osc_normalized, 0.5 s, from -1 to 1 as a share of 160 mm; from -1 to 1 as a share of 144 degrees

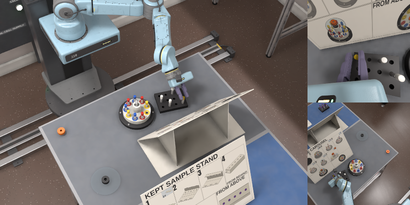R 716 229 67, 80 -1 -60, -1 -100 0, 16. Camera 1476 -425 1445, -47 32 -82, 52 85 3

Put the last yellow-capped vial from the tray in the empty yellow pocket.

[-0.002, 0.007, -0.026, 0.000, 0.000, 0.000, 0.56]
